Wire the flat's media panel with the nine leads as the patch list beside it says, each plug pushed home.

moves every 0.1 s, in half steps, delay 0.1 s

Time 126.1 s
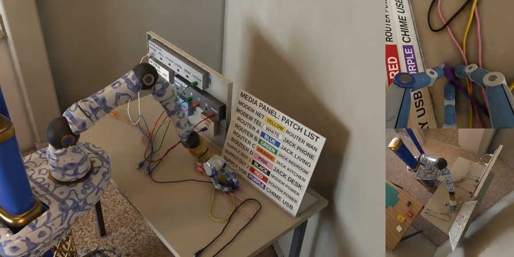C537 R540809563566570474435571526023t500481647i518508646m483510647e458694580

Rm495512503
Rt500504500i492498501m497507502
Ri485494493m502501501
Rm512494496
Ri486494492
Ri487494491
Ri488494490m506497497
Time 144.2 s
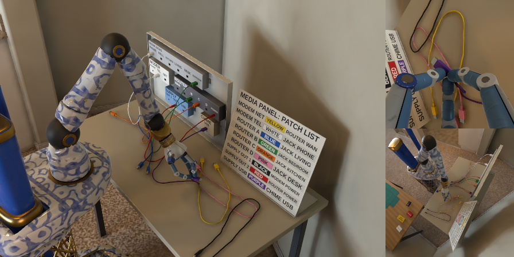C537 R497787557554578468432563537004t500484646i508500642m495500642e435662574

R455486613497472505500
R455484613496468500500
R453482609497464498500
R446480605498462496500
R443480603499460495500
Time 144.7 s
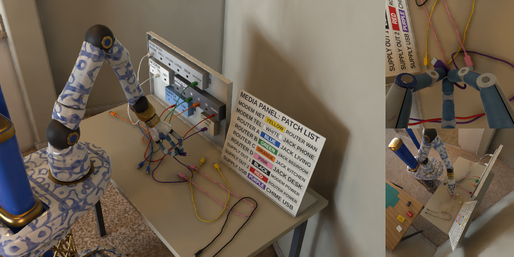C537 R484783587559578481423562514004t500484646i508500642m495500642e422658581

R442482605499456495500
R446486605499454497500
R456492608501452498500
R467498613502452501500
R479508615500452504500
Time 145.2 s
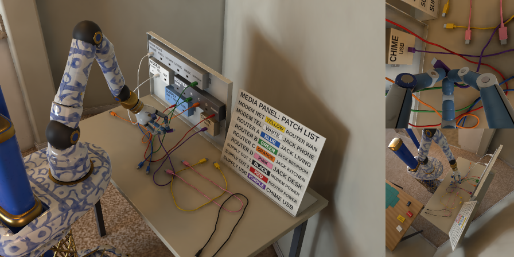C537 R470779617565576506426565481004t500484646i508500642m495500642e413657585

R493516616497454505500
R507522615497458505500
R519526611500462504500
R531530594500472504500
R540534574501482503500
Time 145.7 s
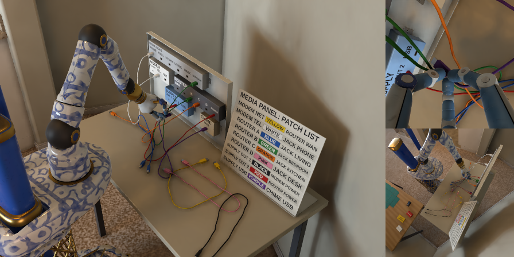C537 R469784649555579528437561451004t500484646i508500642m495500642e416665594

R543534553
R542528536503498499500
R527516518
R510506506
hold
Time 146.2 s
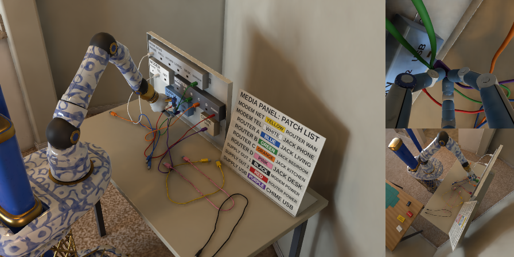C537 R478792662552579532441560447004t500484646i508500642m495500642e421675602

hold
hold
hold
R488500509
R477500519
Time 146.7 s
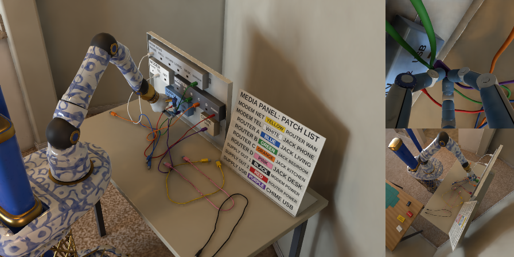C537 R478792662552579533441561447004t500484646i508500642m495500642e422675601

R484502516
hold
R500502500
hold
hold
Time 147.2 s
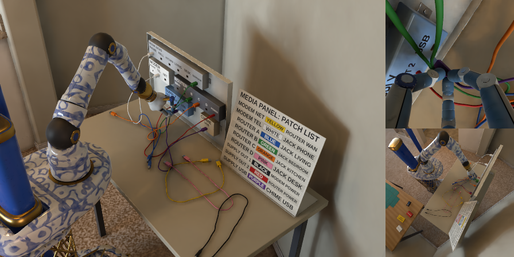C537 R475792665552579533441561447004t500484646i508500642m495500642e420676603

R512502495497498505500
R527502490494494515500
R526502492495494513500e523500488
R514500496499496506500e511500493
hold
